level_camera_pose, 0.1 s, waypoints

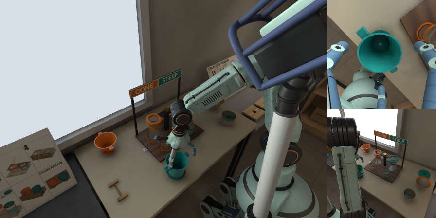R 64 694 514, 0 100 0, 45 0 89, 130, tips 0 -74 147, 63 36 147, -63 37 147. Base. Camera 841, 0 64 77, 100 0 0
R516673378500600500545500589130t500500500i500500500m500500500 B500500500

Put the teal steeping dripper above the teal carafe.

R516675378500600500545500589130
